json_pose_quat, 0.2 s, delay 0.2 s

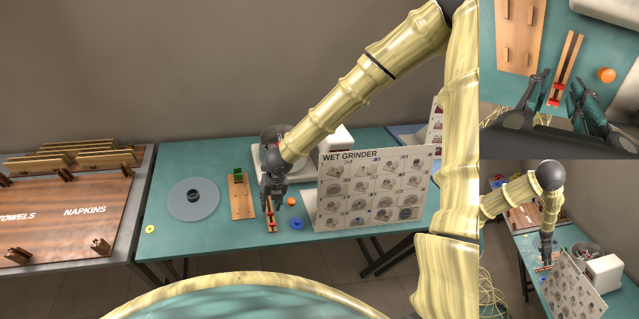R 550 -173 922, 0 1 -100, -5 -100 -1, 38. Base. Camera 130 -10 1615, 69 -8 -72, -12 -99 0
{"arm": {"position": [0.550, -0.173, 0.922], "rotation": [0.006, -1.000, 0.025, 0.001], "gripper": 0.038}, "base": [0.000, 0.000, 0.000]}

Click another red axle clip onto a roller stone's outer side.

{"arm": {"position": [0.552, -0.176, 0.907], "rotation": [0.006, -1.000, 0.021, 0.001]}}
